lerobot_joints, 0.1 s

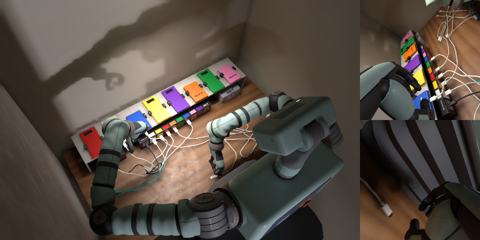R joints 53 31 -74 108 115 -81 -73, 244 12 875, 8 30 -95, -97 23 -1, 10, tips 15 23 91, 15 55 92, 5 36 62. L joints 48 67 -38 103 120 -77 -17, 473 228 1042, 9 2 -100, -26 97 0, 9, tips 15 -24 90, 14 -55 92, 5 -36 62. Torso joints 317. Base. Camera -86 446 2074, 44 -32 -84, -56 -83 2
{"right_j1.pos": 52.9, "right_j2.pos": 31.1, "right_j3.pos": -74.3, "right_j4.pos": 108.0, "right_j5.pos": 114.7, "right_j6.pos": -81.1, "right_j7.pos": -73.1, "right_grip.pos": 12, "right_thumb_x.pos": 14.9, "right_thumb_y.pos": 23.3, "right_thumb_z.pos": 90.6, "right_index_x.pos": 14.5, "right_index_y.pos": 54.9, "right_index_z.pos": 91.8, "right_middle_x.pos": 5.3, "right_middle_y.pos": 36.3, "right_middle_z.pos": 62.0, "left_j1.pos": 48.3, "left_j2.pos": 67.0, "left_j3.pos": -37.7, "left_j4.pos": 102.9, "left_j5.pos": 119.6, "left_j6.pos": -77.3, "left_j7.pos": -17.5, "left_grip.pos": 12, "left_thumb_x.pos": 14.6, "left_thumb_y.pos": -23.7, "left_thumb_z.pos": 90.4, "left_index_x.pos": 14.4, "left_index_y.pos": -55.2, "left_index_z.pos": 91.8, "left_middle_x.pos": 5.5, "left_middle_y.pos": -36.2, "left_middle_z.pos": 62.5, "t1.pos": 317.0, "forward.pos": 0.0, "left.pos": 0.0, "turn_left.pos": 0.0}

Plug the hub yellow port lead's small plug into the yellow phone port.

{"right_j1.pos": 53.3, "right_j2.pos": 30.2, "right_j3.pos": -74.9, "right_j4.pos": 106.5, "right_j5.pos": 116.8, "right_j6.pos": -82.9, "right_j7.pos": -75.6, "right_grip.pos": 12, "right_thumb_x.pos": 14.8, "right_thumb_y.pos": 23.3, "right_thumb_z.pos": 90.6, "right_index_x.pos": 14.6, "right_index_y.pos": 55.1, "right_index_z.pos": 91.8, "right_middle_x.pos": 5.3, "right_middle_y.pos": 36.7, "right_middle_z.pos": 61.8, "left_j1.pos": 48.3, "left_j2.pos": 67.0, "left_j3.pos": -37.7, "left_j4.pos": 102.9, "left_j5.pos": 119.6, "left_j6.pos": -77.3, "left_j7.pos": -17.5, "left_grip.pos": 11, "left_thumb_x.pos": 14.6, "left_thumb_y.pos": -23.3, "left_thumb_z.pos": 90.7, "left_index_x.pos": 14.2, "left_index_y.pos": -54.9, "left_index_z.pos": 91.7, "left_middle_x.pos": 5.5, "left_middle_y.pos": -36.2, "left_middle_z.pos": 62.7, "t1.pos": 317.0, "forward.pos": 0.0, "left.pos": 0.0, "turn_left.pos": 0.0}
